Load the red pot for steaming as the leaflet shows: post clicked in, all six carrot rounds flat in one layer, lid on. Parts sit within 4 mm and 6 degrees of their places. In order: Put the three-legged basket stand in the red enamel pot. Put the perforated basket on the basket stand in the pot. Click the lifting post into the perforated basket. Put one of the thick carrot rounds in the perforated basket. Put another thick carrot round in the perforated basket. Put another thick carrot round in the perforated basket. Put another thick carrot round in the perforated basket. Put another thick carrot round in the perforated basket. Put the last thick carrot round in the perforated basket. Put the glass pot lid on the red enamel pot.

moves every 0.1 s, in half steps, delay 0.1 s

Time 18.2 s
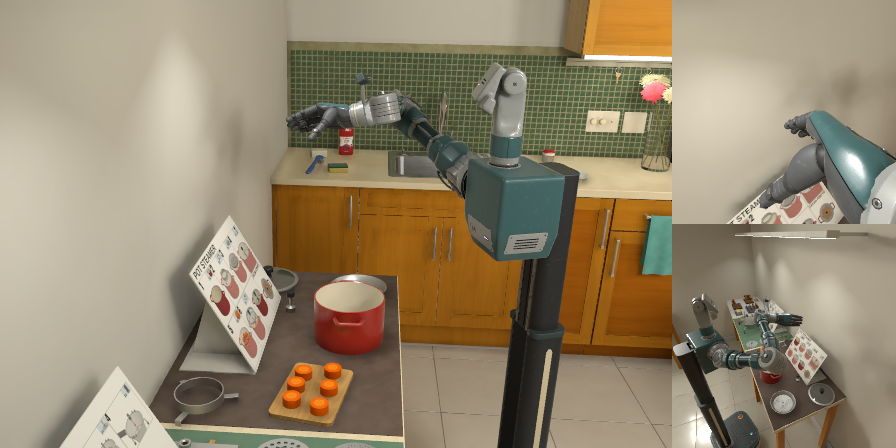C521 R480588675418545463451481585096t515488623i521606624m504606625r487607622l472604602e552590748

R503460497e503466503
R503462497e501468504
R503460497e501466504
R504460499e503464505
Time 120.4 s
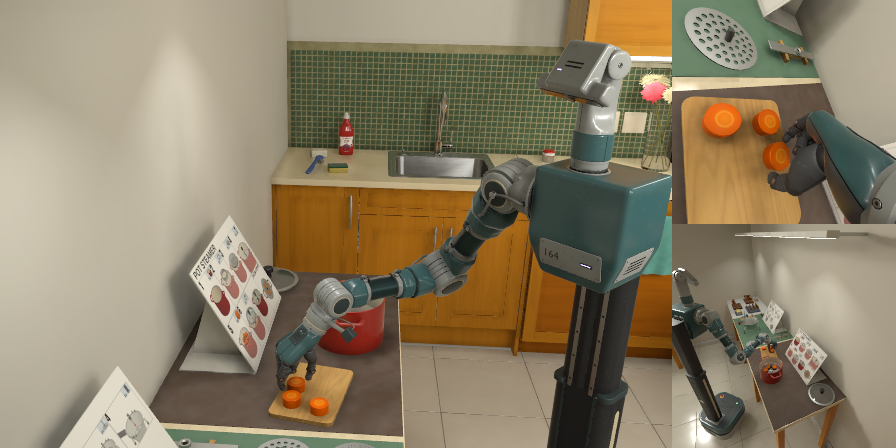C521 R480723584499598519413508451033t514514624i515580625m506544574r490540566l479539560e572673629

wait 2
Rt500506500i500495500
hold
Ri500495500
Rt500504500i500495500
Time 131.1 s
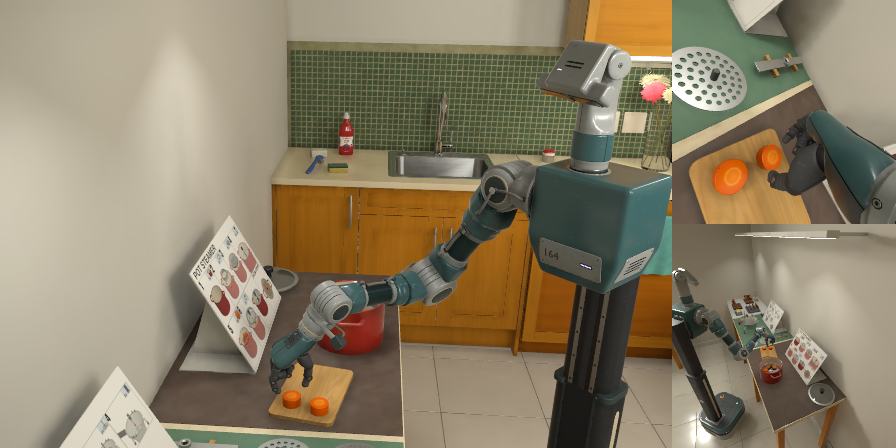C521 R478715569504598518405509470030t515515624i515578625m506543574r490540566l478539560e563674621

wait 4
R502502501t500498500i500502500
R501506504
R503514503
R502520501
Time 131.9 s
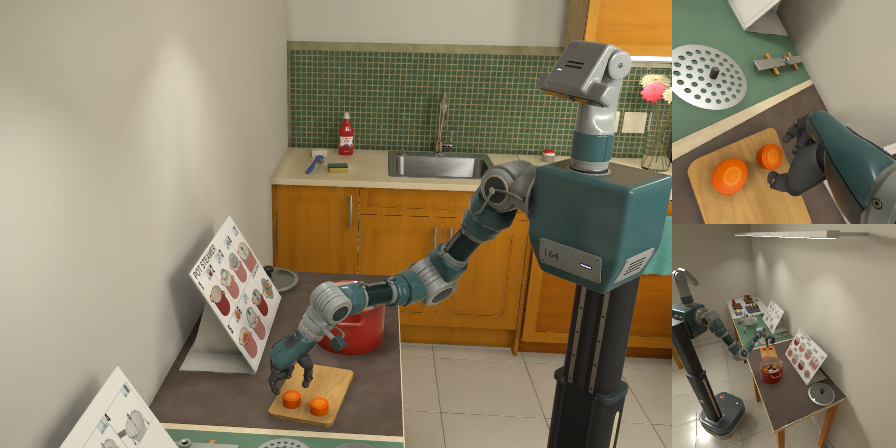C521 R478718570504598518405509470033t515514624i515580625m506543574r490540566l478539560e563675621

R502524500
R502524500
R504516499
R504510501
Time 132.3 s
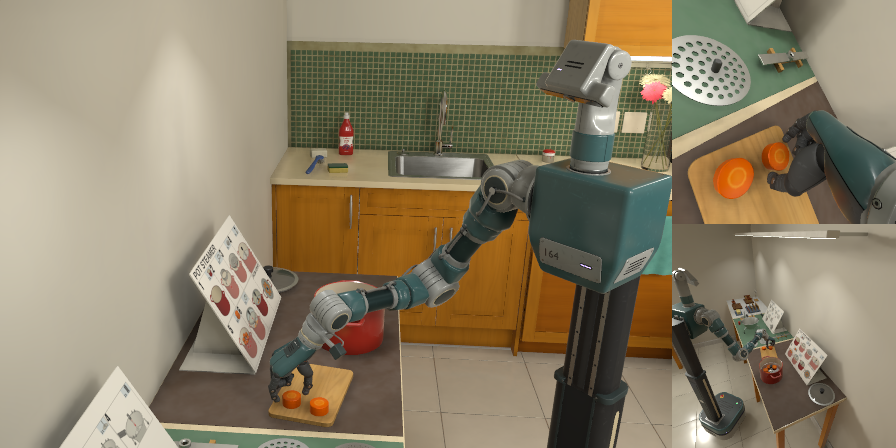C521 R477722570504598518405509470033t515514624i515580625m506543574r490540566l478539560e564675620

hold
R502500500
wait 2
Rt500503500i500498500
Rt500505500i500495500
Rt500505500
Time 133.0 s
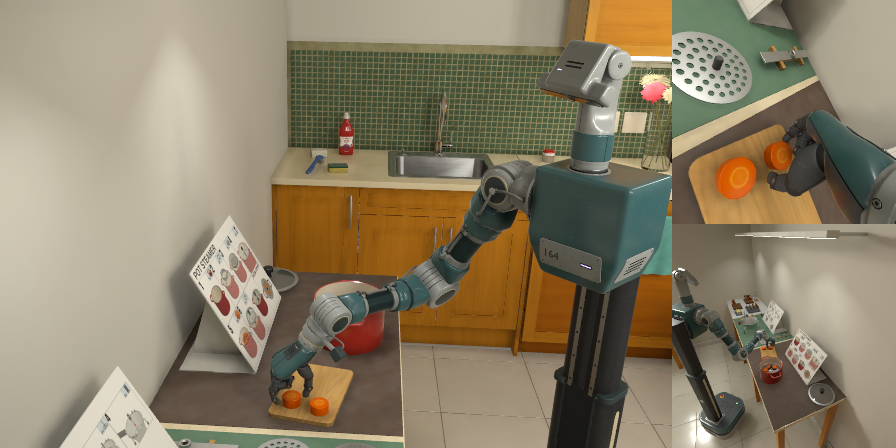C521 R477723570504598518405509470030t515516624i515578625m506543574r490540566l478539560e565675620

Rt500505500i500495500
Rt500504500i500496500
Rt500504500i500496500
Rt500502500i500498500
Rt500506499i501494499m500500498r500500499l501501498
Rt501510498i502490498m500500497r500500497
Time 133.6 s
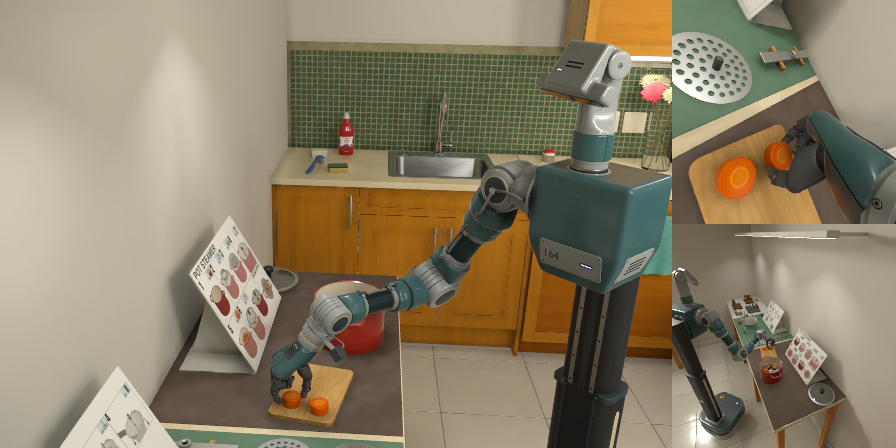C521 R477723570504598518405509470024t515519624i515574625m506543574r490540566l479539559e565675620

Rt501511498m500500497l501501497
Rt501511498i501488498m500500497r500500497
R502490500m500500497r500500497l500500498
R502480500m500500497r500500497l500500498
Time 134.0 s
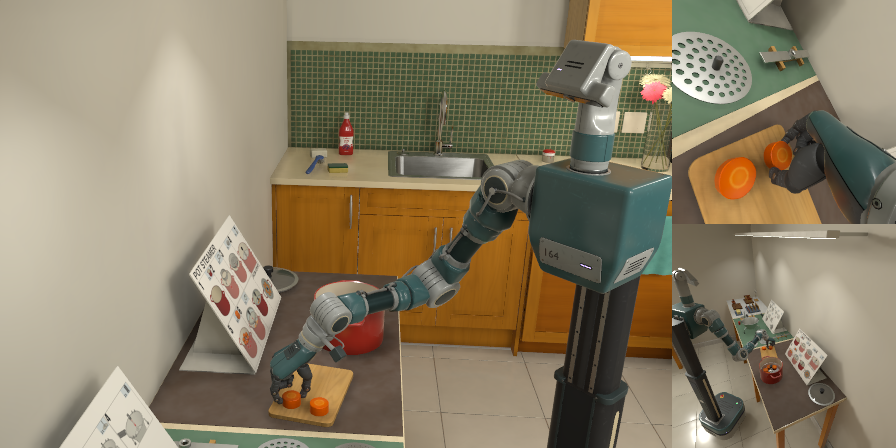C521 R477722570504598518405509470023t515520624i515573625m506543570r490540562l479540556e564675620

R502462501i501489498m500500497r500500497l500500498
R506446507
R511428520m500500497r500501497l500501498
R518420537500498500500
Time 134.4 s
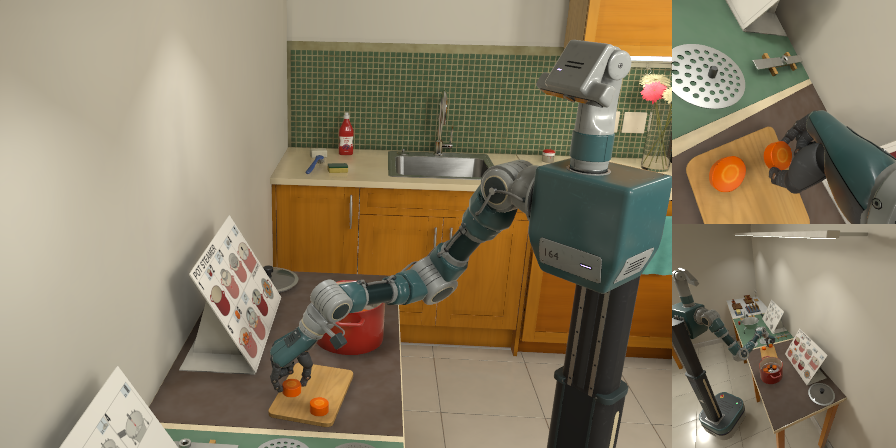C521 R478711572503598518405509470023t515520624i515573625m506543567r491540559l479540554e563673623

R525424556m500500497l500501498
R529432573500496500500
R534444584m500501498r499501499l500501498
R536454590500498500500
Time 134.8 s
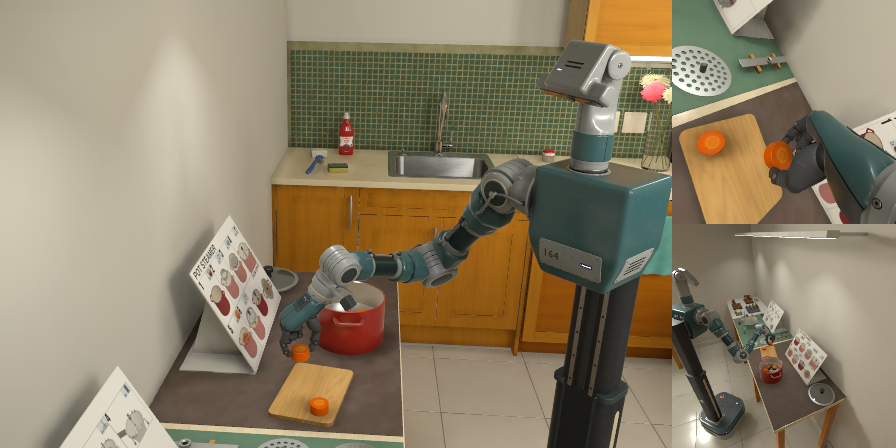C521 R484697587502598517406508468023t515520624i515573625m506544564r490541557l478541552e568667637

R538464591500498500500
R537472596500496500500r500501499
R538480598
R538484598502498500500
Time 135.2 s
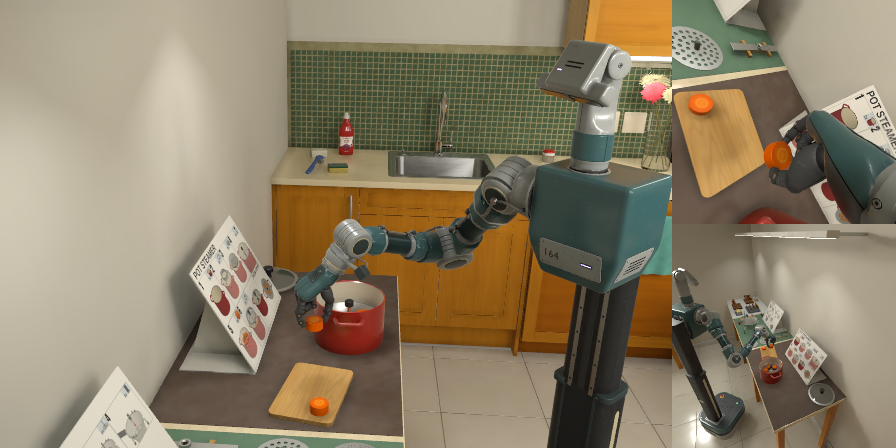C521 R493690610502599517406508466023t515520624i515573625m506544563r490542556l478542551e582661648

R539488597502496500500
R540490599
R538494600500498500500
R538496600500498500500
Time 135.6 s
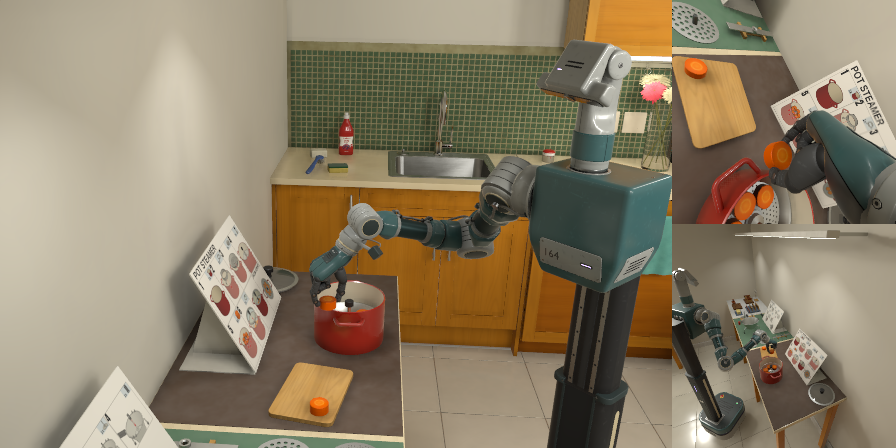C521 R500689629501598517407508464023t515520624i515573625m506544563r490542556l478542551e598657653

R538498598
R537500596502496500500
R536504592
R532508585
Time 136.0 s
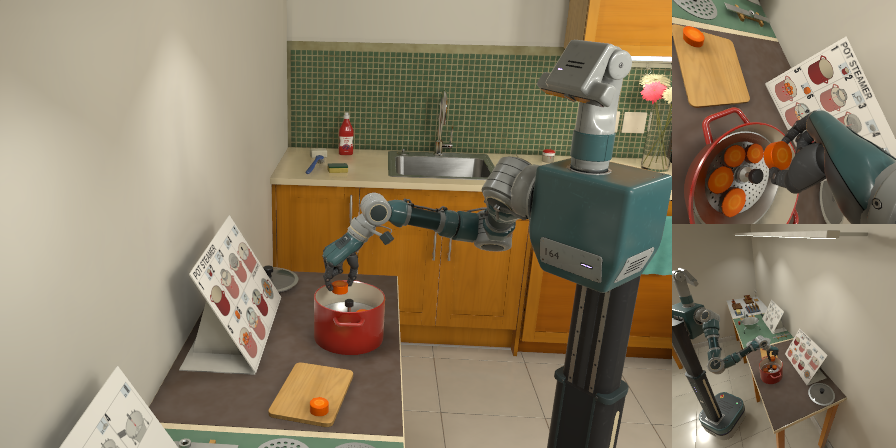C521 R509689653501598518408508461023t515520624i515573625m506544563r490542556l478542551e609653655

R525514566
R518522545
R510538522
R504554507
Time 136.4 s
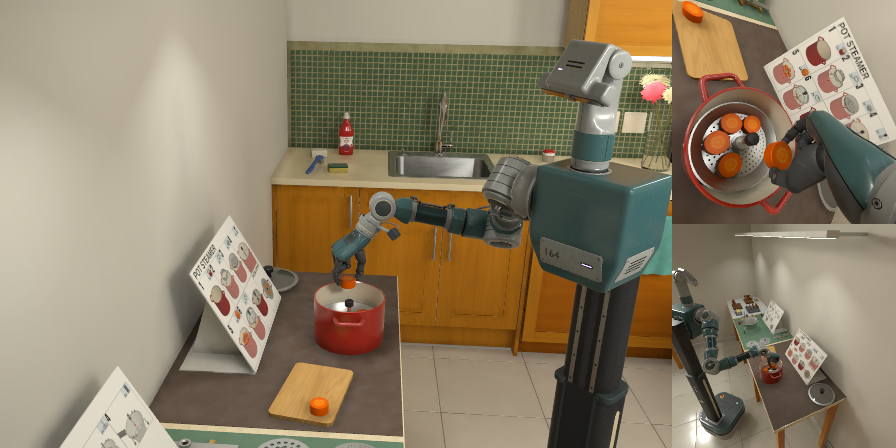C521 R513694661501598518408508461023t515520624i515573625m506544563r490542556l478542551e614653654

R500562498
R499558496
R501544496
R501526496
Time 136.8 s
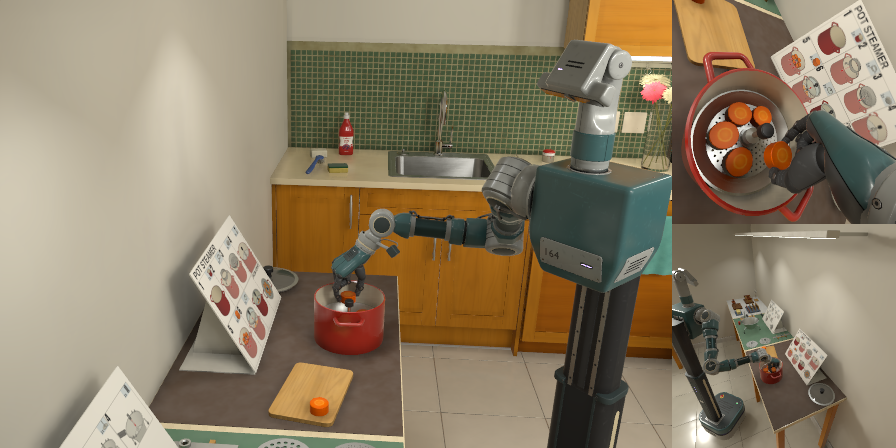C521 R513706661501598518408508461023t515520624i515573625m506544563r490542556l478542551e614656651

R499510496500500500500
hold
R500500498
hold
hold
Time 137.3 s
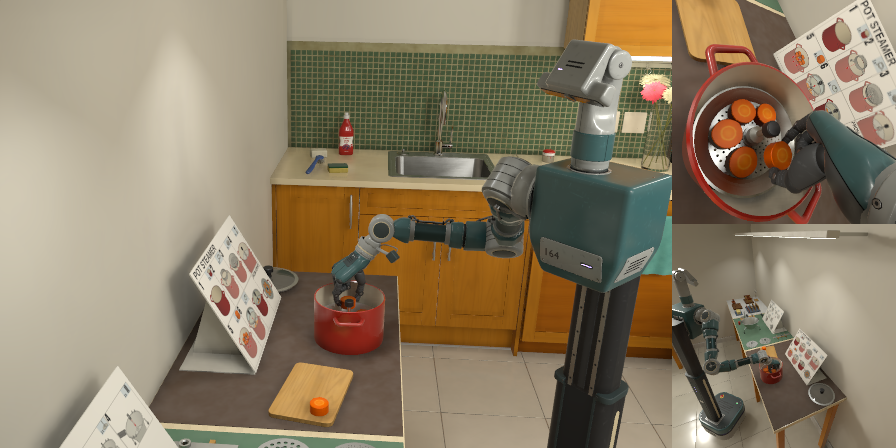C521 R513708661501598518408508461023t515520624i515573625m506544563r490542556l478542551e613657650

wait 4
R499498496
hold
hold
hold
R499506496
R499512496
R501518498
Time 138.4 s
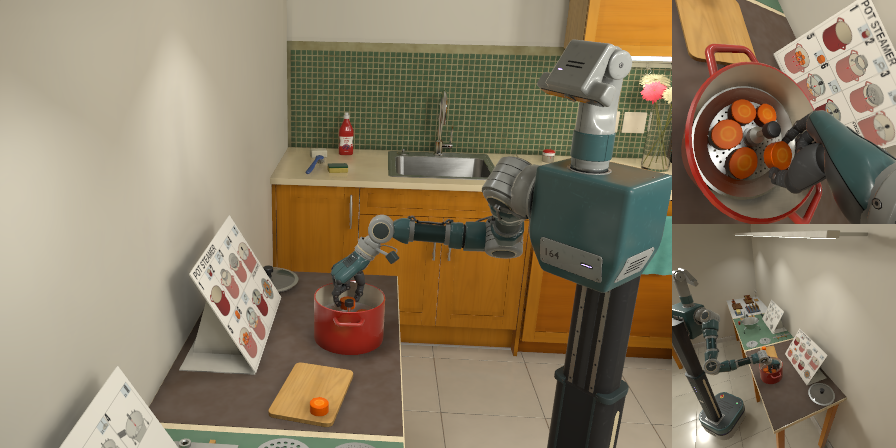C521 R512710661501598518408508461023t515520624i515573625m506544563r490542556l478542551e613657650

R503522497
R505524497
R507522496
R505516497
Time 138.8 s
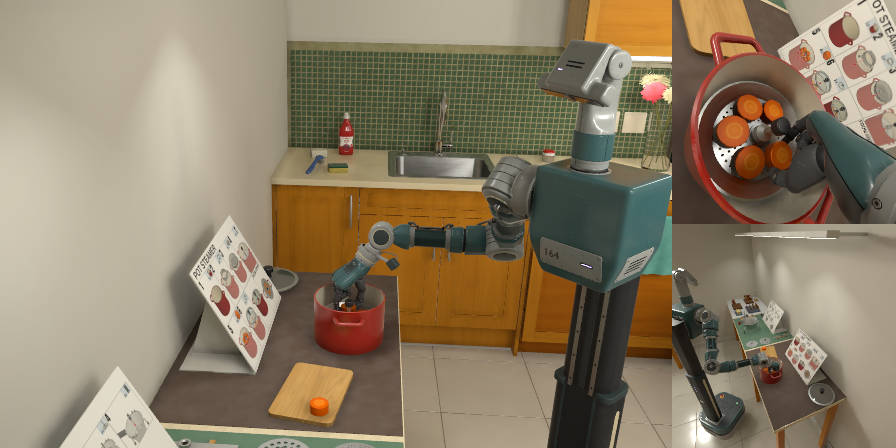C521 R513714661501598518408508461023t515520624i515573625m506544563r490542556l478542551e614659649

R501510498
hold
R501502498
hold
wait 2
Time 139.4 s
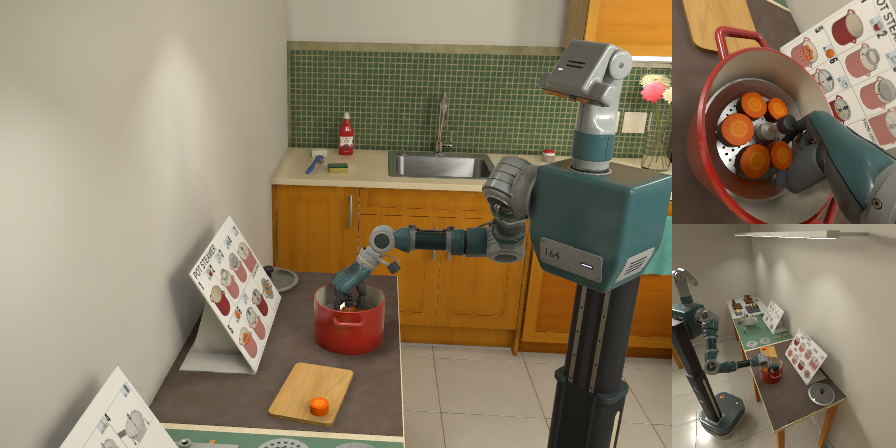C521 R513715661501598518408508461025t515519624i515574625m506544563r490542556l478542551e614659648

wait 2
Rt500506499i500494499
Rt500499500i500499500
Ri500501500
Rt500499500i500502500
Rt500498500i500502500
Rt500497500i500502500
hold
Rm500500502r500499501l500499501
R500494498i500501500m500499506r500497503
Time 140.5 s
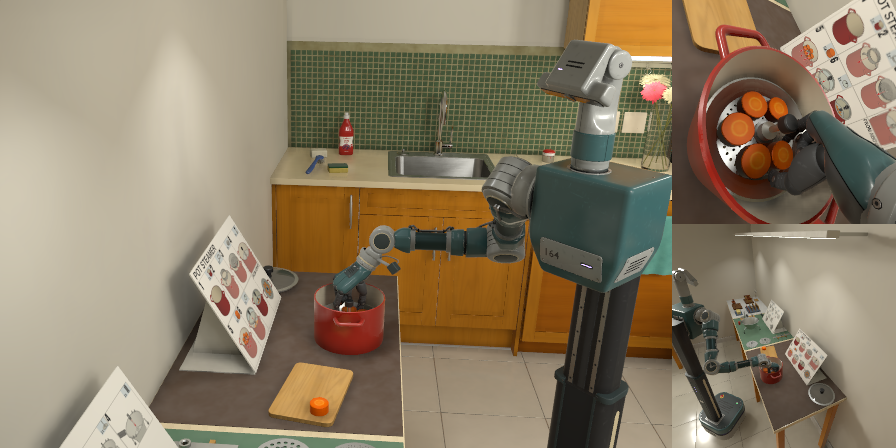C521 R514716661501598518408508461029t515516624i515577625m506544564r490542556l478541551e614659648

R500486498m500498507r500498506l501498505
R500468498i500501500m500499507l500499504
R501450498m500500505l501499506
R501436496m500501504r500500502
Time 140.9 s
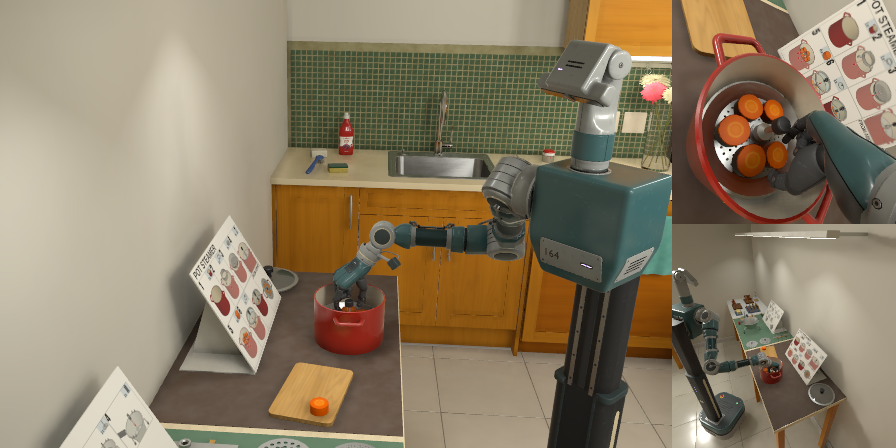C521 R514708661501598518408508461029t515516624i515577625m506543572r490540562l478540557e615657650

R499428496r500500502l501499503
R499432494r500500502
R498442490r500500502l500500501
R495456474500498500500r500500502
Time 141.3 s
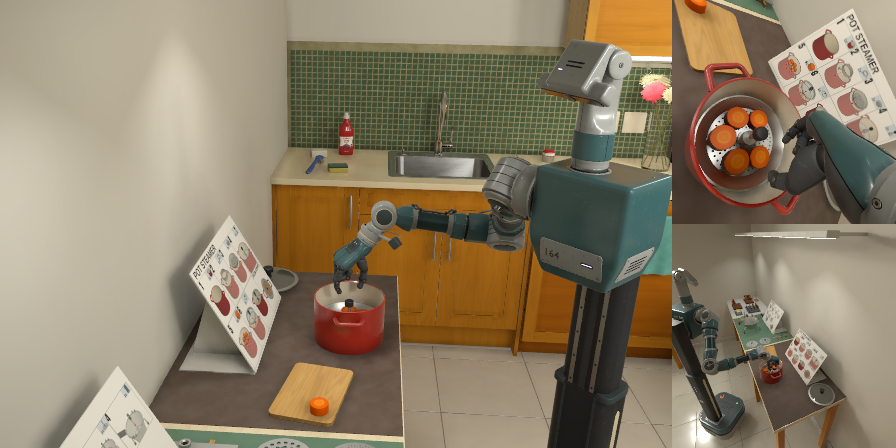C521 R513696660501598518408508461030t515516624i515578625m506544574r490540564l479539559e615653654

R490470453500494500500
R487482427500490502500
R482490407501484504500
R482496397503480505500
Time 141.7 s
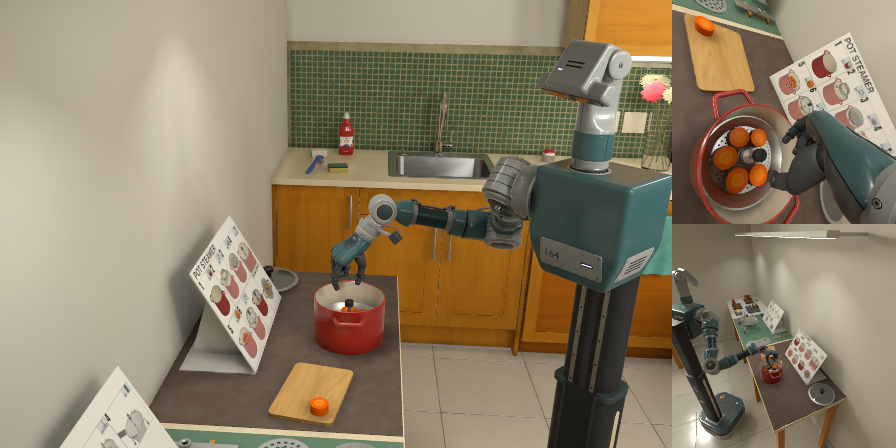C521 R511691647498598518411507455030t515516624i515578625m506544574r490540566l479539559e612653654

R480498391503476505500
R480500390501474506500
R480500390501474506500
R480500390501476506500e452520490
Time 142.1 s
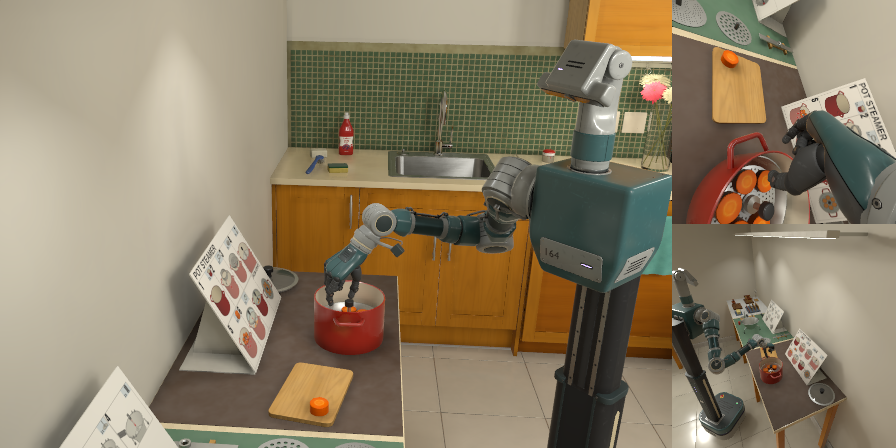C521 R506691624491598520421505439030t515516624i515578625m506544574r490540566l479539559e605656653

R480500390500474506500
R480504391500474506500
R481508393500474506500
R482510391500474506500
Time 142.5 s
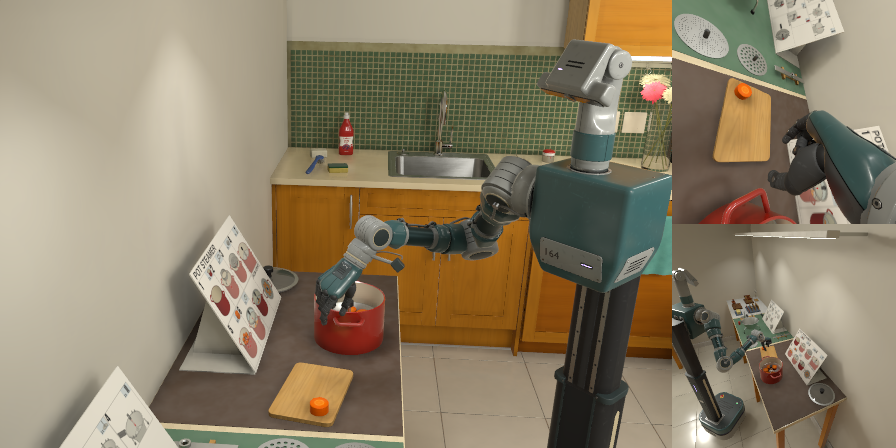C521 R500692601483597518433502425030t515516624i515578625m506544574r490540566l479539559e593659651

R483514393500474506500
R481522395500474508500
R482530397498476509500
R484542405498476507500
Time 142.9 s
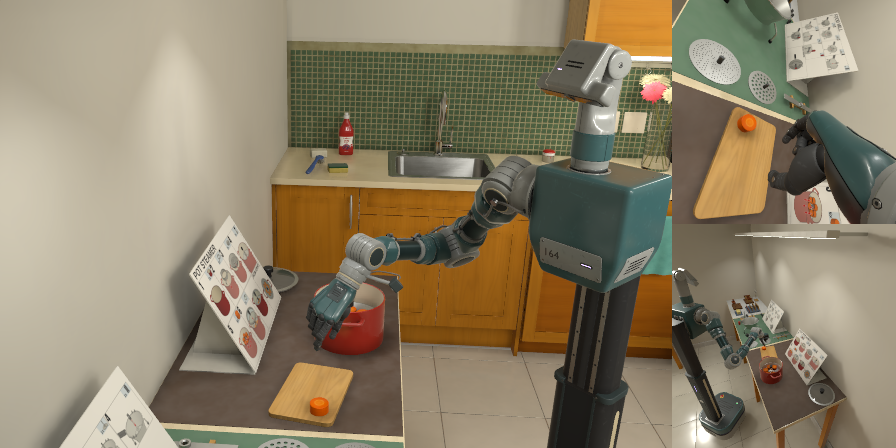C521 R495697575474596513450499413030t515516624i515578625m506544574r490540566l479539559e579663645

R487556419497480505500
R491564440499486502500e486528462
R497564464499492502500
R502554483499496502500
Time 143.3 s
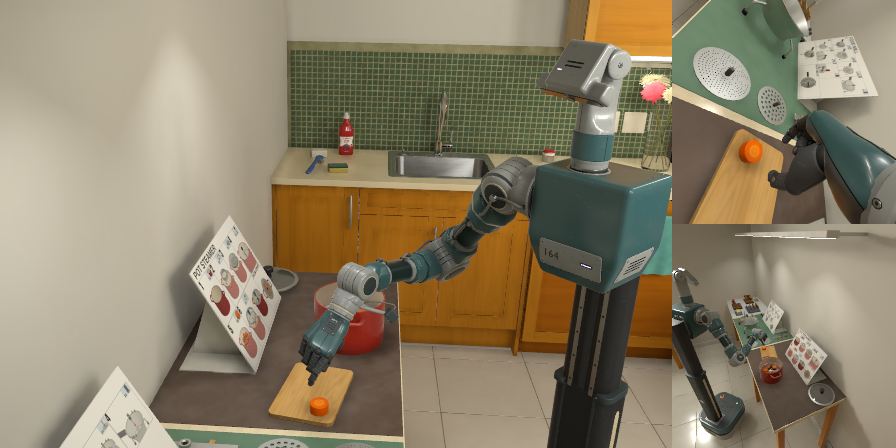C521 R492711564471595511459498409030t515516624i515578625m506544574r490540566l479539559e574668637

R503538495
R504522499
hold
hold
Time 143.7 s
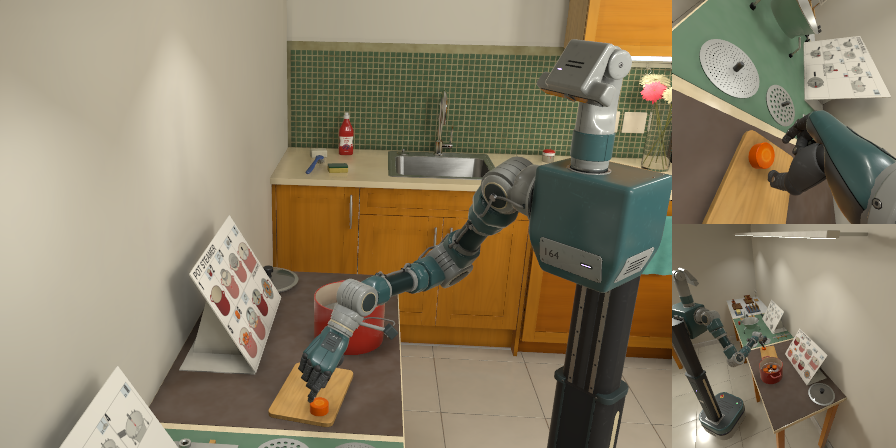C521 R492715564471595510459497409030t515516624i515578625m506544574r490540566l479539559e575670636

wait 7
R504498501
hold
hold
hold
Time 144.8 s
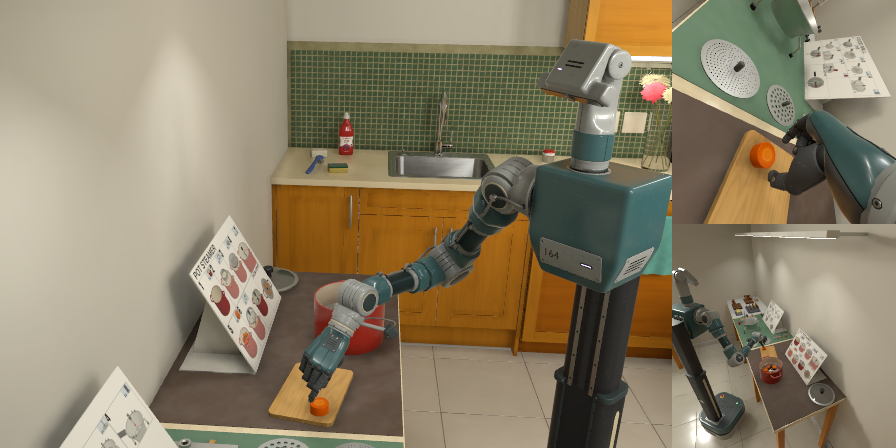C521 R493715564471595510459497409030t515516624i515578625m506544574r490540566l479539559e576670636

R500502500t500498500i500502500
R498506500
R500514500
R502522500
R502524500
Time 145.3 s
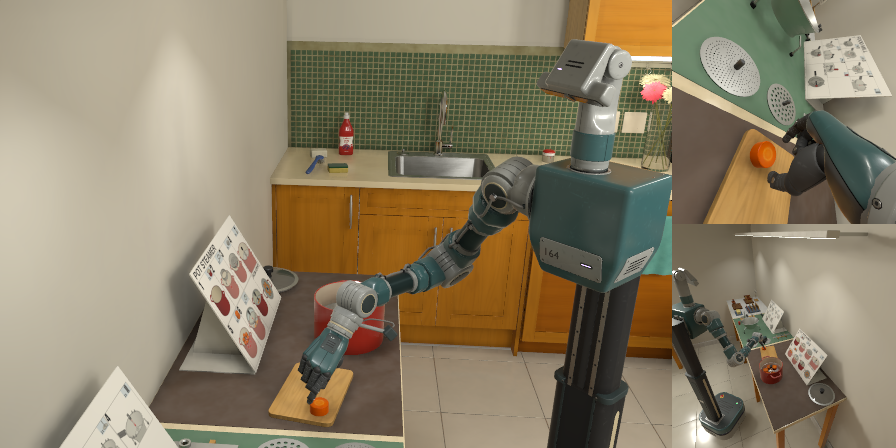C521 R492717564471595510459497409032t515514624i515579625m506544574r490540566l479539559e576670636

R502524500
R502518500
R502510500
hold
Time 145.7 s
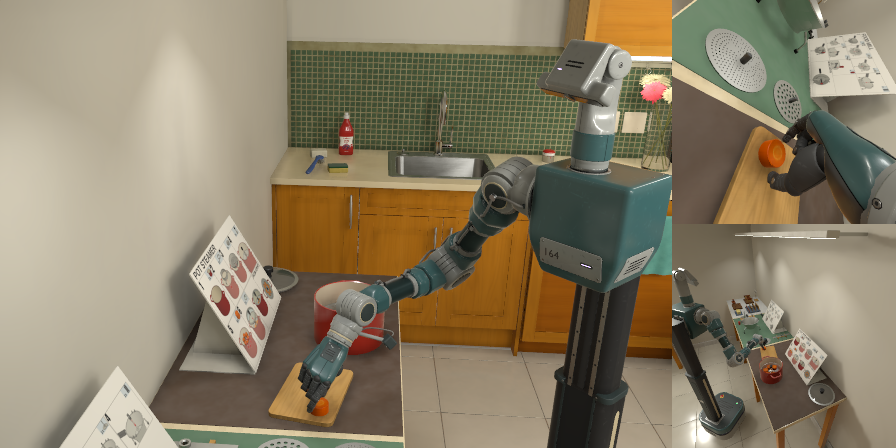C521 R492721564471595510459497409032t515514624i515579625m506544574r490540566l479539559e576671635

R504500499
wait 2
Rt500503500i500497500
Rt500506500i500495500
hold
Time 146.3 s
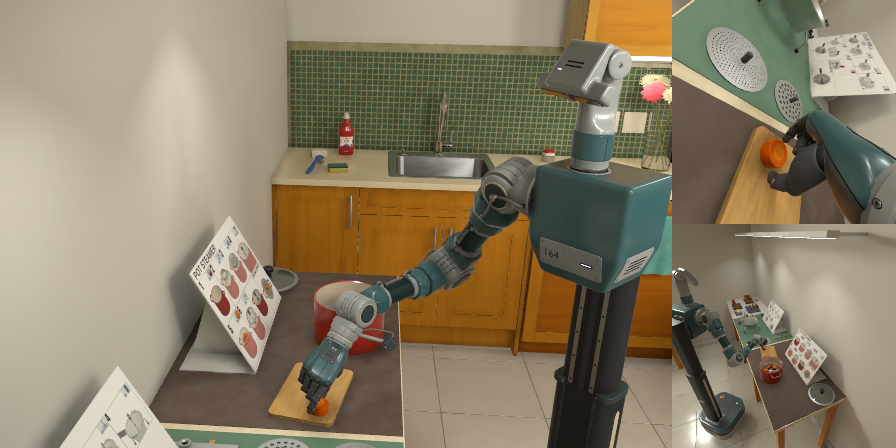C521 R492722564471595510459497409030t515515624i515578625m506544574r490540566l479539559e576671635

Rt500504500i500495500
Rt500504500i500496500
Ri500496500
Rt500500499i501499500
Rt500504499i501495499m500500499r500500499l500500499
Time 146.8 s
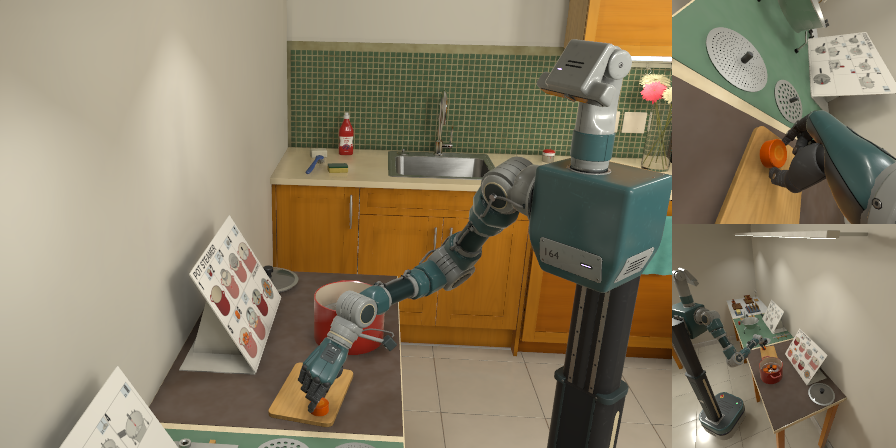C521 R492722564471595510459497409023t515520624i515574625m506544574r490540566l479539559e576671635

R502498500t500507499i501492499m500500497r500500497l500500497
R502492500l501500497
R502482500t501508499m500500497r500500497
R504466499t501510499i501491499m500500497r500500497l501501498
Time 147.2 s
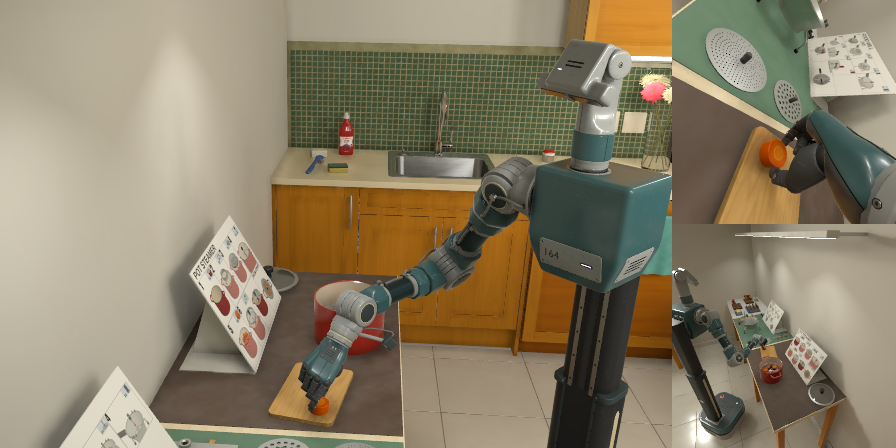C521 R492719564471595510459497409022t515521624i515572625m506544570r490540562l479539556e576671635

R504452499i501491498m500500497l501500498
R502436500i501490498m500500497r500500497l500500498e489488513
R502422500t501510498m500500497r500500497l500500498e485486514
R502414500t501511498i501490498m500500497l500500498e479482516
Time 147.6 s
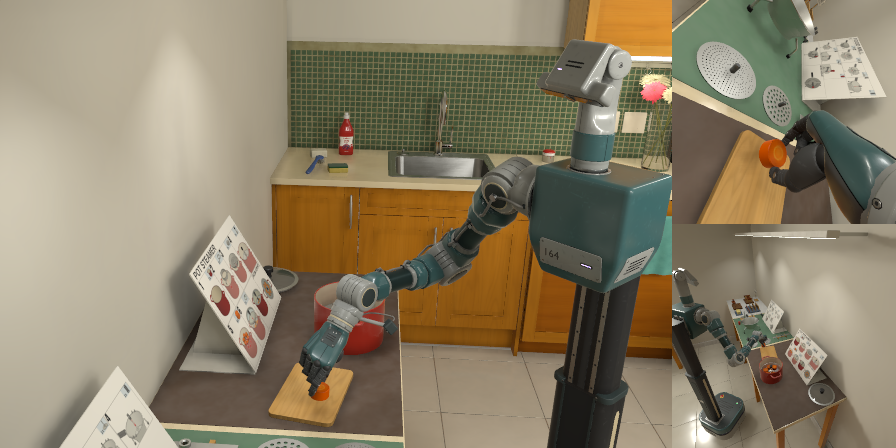C521 R492707564470595510459497409021t515521624i515572625m506544567r490540559l479540554e574668638

R502416500m500500497r500501498l500501498
R502426500t501511498i501489498m500500497
R504438499t501512498m500501498l500501499
R502456500r499501499l500501499
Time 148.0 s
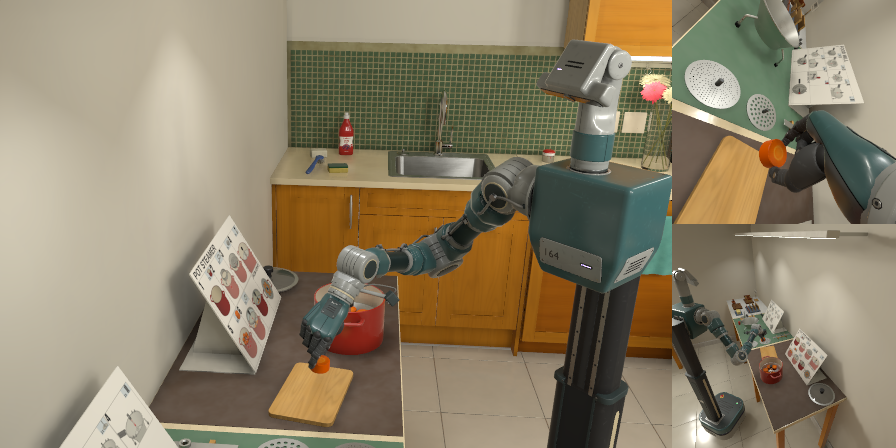C521 R492690564470595510459497409021t515522624i515572625m506544563r490541557l479541552e569664640

R501472498m500501499
R501486498
Ri502488498r500502499
hold
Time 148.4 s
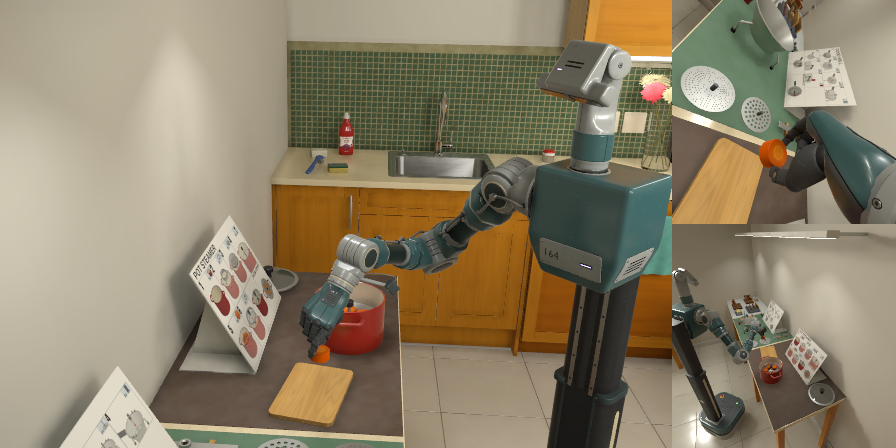C521 R492688564470595510459497409021t515522624i515572625m506545563r490542556l478541551e567663640

hold
B498498500
B494494498
B487487497
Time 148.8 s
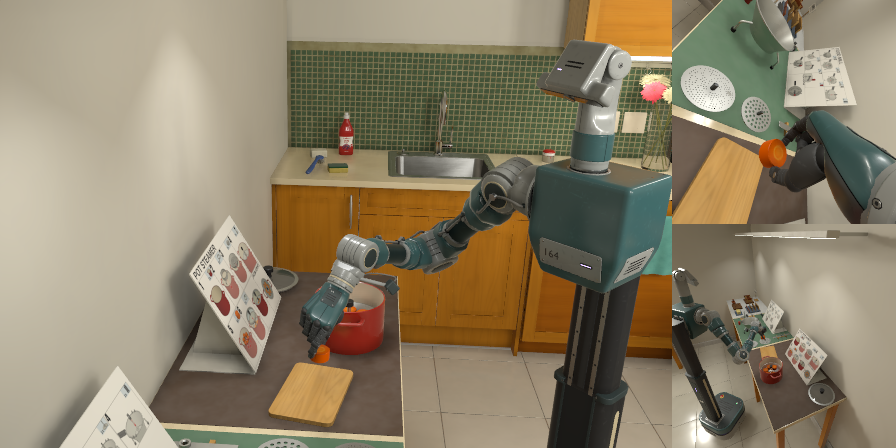C521 R492688565471595510459497409022t515522624i515572625m506545562r490543556l478541551e567663642

R505498505498500500500 B479480495
B472473493
B466467491
B462462491
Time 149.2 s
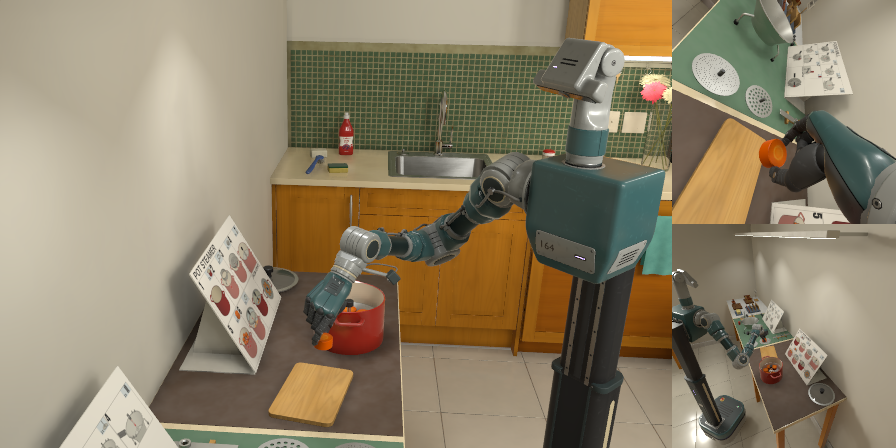C521 R495688584471595510457496410022t515522624i515572625m506545562r490543556l478541551e572663659

B458459490
B454456489
B452454488
R504498499 B451452488
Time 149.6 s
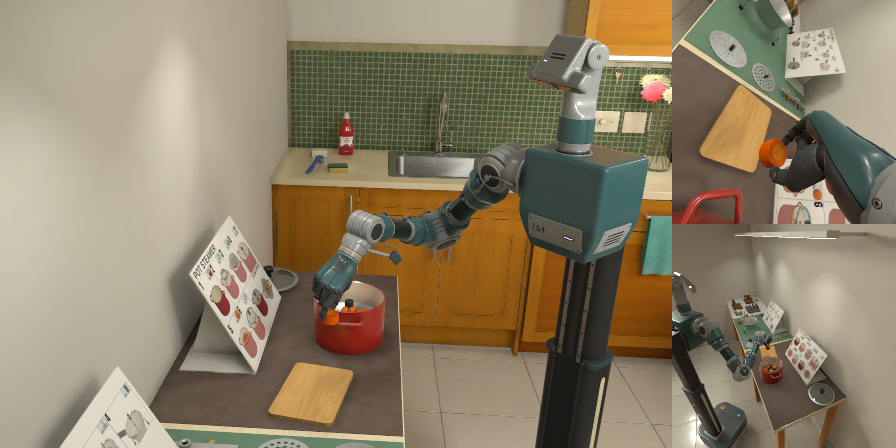C521 R499688615471595511454496411022t515522624i515572625m506545562r490543556l478541551e579663687

B450452488
B451453489
B453455489
B456457489
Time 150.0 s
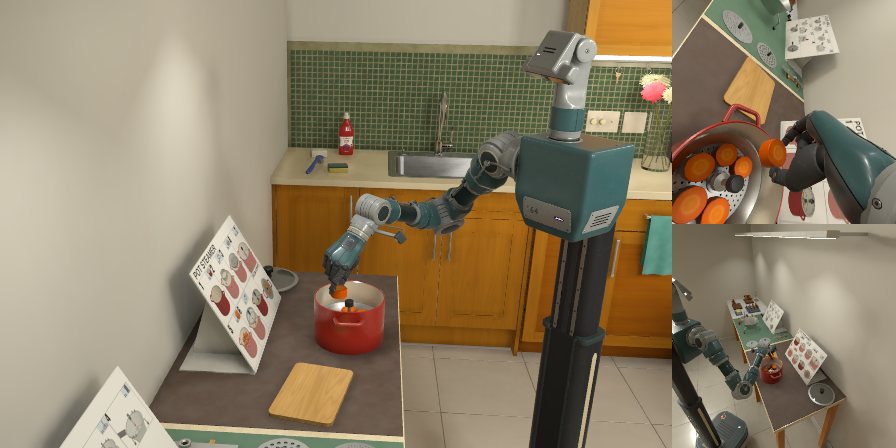C521 R506688649471595512451496413022t515522624i515572625m506545562r490543556l478541551e587663718

B460461490
B465466491
B470471493
B476477495
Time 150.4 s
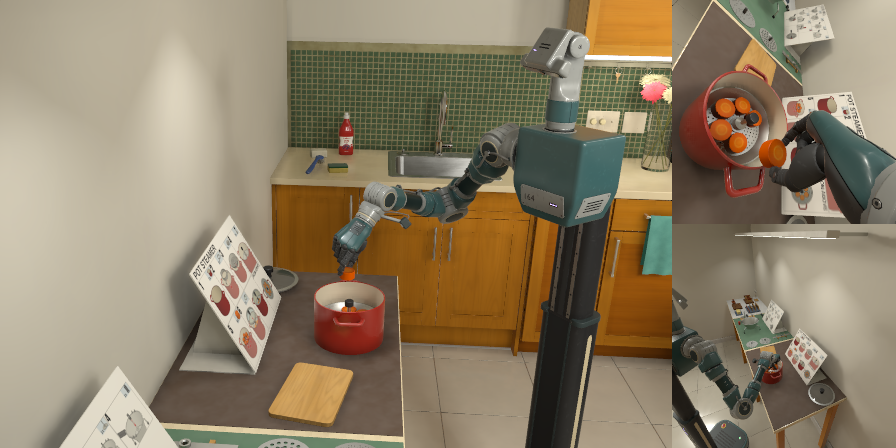C521 R512688676472595513449496414022t515522624i515572625m506545562r490543556l478541551e595663740

B483483496
B490490497
hold
hold
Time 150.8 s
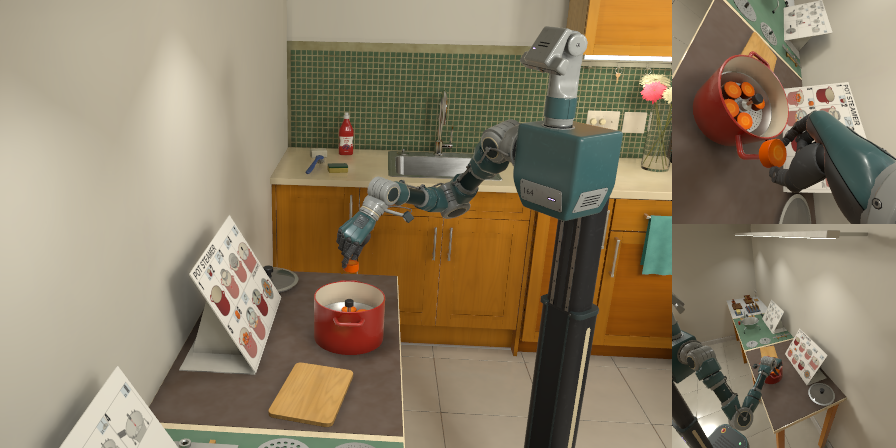C521 R513688682472595513448496415022t515522624i515572625m506545562r490543556l478541551e597663748

R499492494 B500500500
R499482494
R495470487
R486466471500502500500
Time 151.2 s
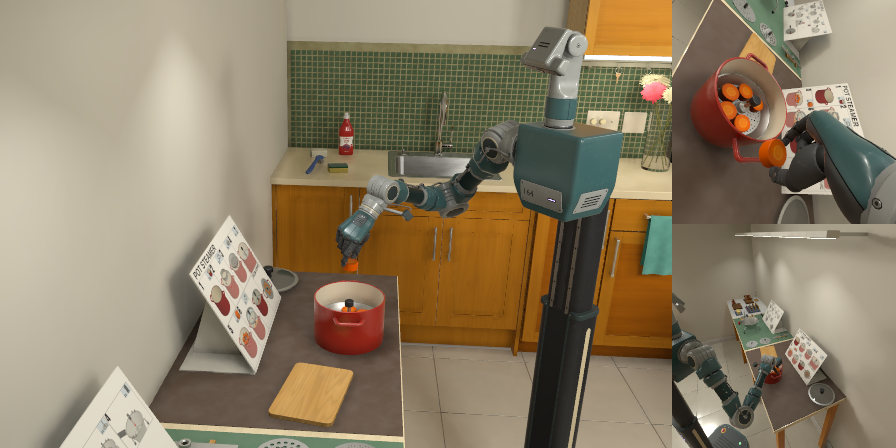C521 R512685680472595513448496415022t515522624i515572625m506545562r490543556l478541551e595663747

R475472442
R463482421500502500500
R462498417500504500500
R467514426
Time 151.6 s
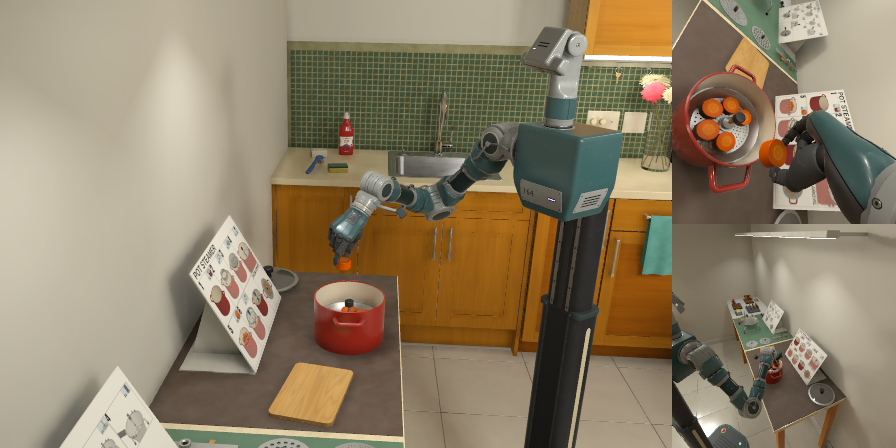C521 R505681666473595514446497416021t515522624i515572625m506545562r490543556l478541551e581664737

R478536446500502502500
R487554464
R495568481
R500572492
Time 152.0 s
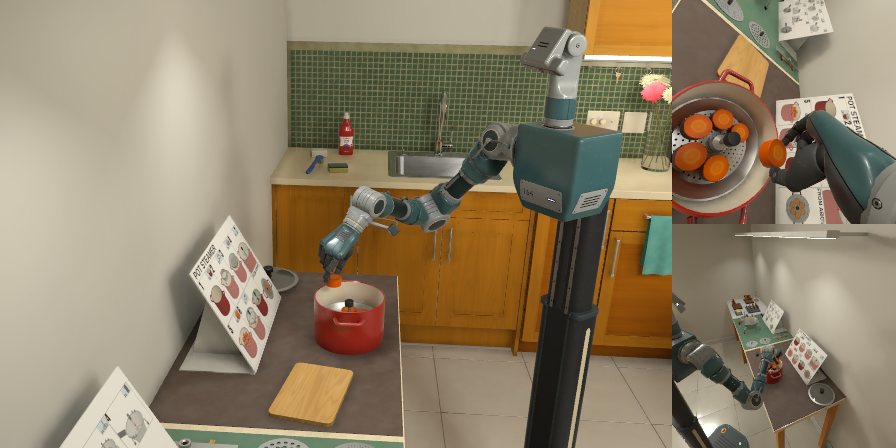C521 R500692657472595515445497416021t515522624i515572625m506545562r490543556l478541551e579669729

R504570499t502512498e529522491
R504564499e527518491
R504546499500502500500
R502528500
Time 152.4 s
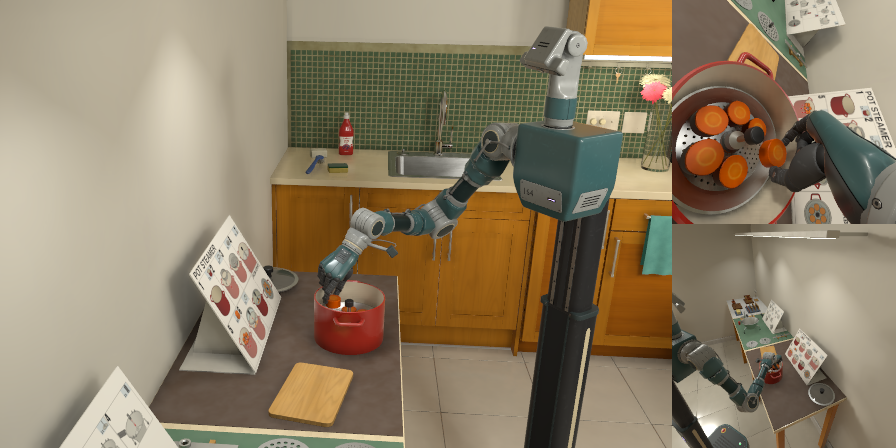C521 R500705657473595515445497417021t516522625i515572625m506545562r490543556l478541551e584672727

hold
hold
R504498499
hold
hold
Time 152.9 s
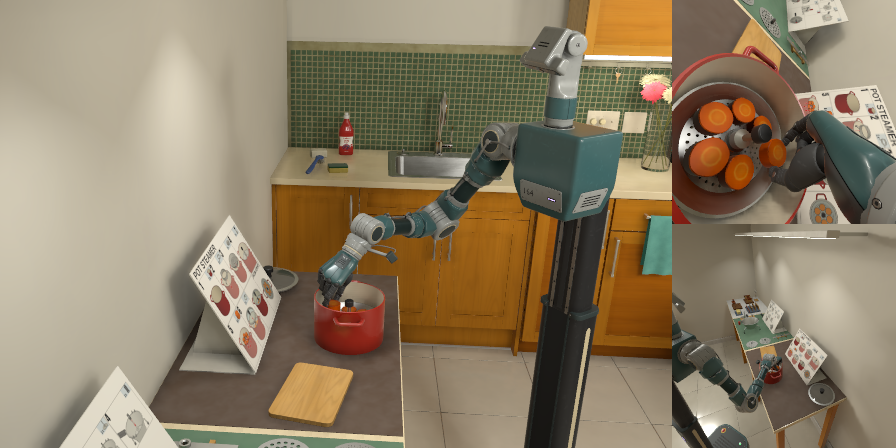C521 R500707657473595515445497417021t516522625i515572625m506545562r490543556l478541551e585673727

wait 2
R503502503
R501508506
R503518505
R504522501
